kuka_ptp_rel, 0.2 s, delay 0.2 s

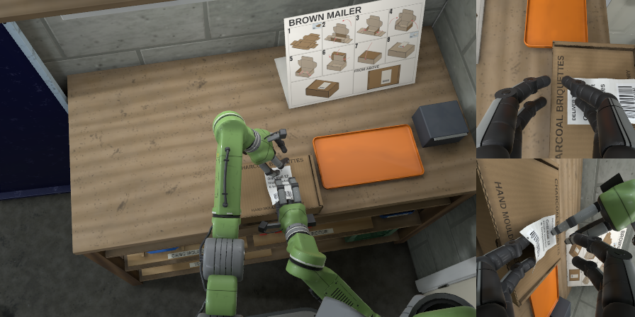R joints -41 -38 51 107 -11 -87 63, 485 -31 951, 86 0 -51, 51 -2 86, 59, tips 18 -43 145, 18 32 147, -18 32 146, -18 -39 146. L joints -11 21 52 35 76 -125 64, 598 -38 922, -2 -54 -84, -100 0 2, 14, tips 19 15 147, 18 -15 147, -18 -21 149, -18 39 151. Torso joints 660. Base. Camera 104 145 2204, 37 -5 -93, -15 -99 -1

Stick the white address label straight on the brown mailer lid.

R: PTP_REL {A1 8.06, A2 -6.38, A3 -0.11, A4 7.01, A5 7.16, A6 3.98, A7 -10.29}
R: GRIP(0.0)
R: SET_thumb({thumb_x 0.1, thumb_y 27.1, thumb_z -7.3})
R: SET_index({index_x 0.0, index_y -31.0, index_z -16.8})
R: SET_middle({middle_x 0.0, middle_y -31.1, middle_z -16.2})
R: SET_ring({ring_x 0.0, ring_y 35.1, ring_z -13.3})
L: PTP_REL {A1 0.13, A2 0.56, A3 -0.54, A4 -0.37, A5 -0.07, A6 0.24, A7 -0.36}
L: GRIP(14.2)
L: SET_ring({ring_x 0.0, ring_y -7.4, ring_z -4.2})
SET_base({forward -0.4, left 0.0, turn_left -0.03})
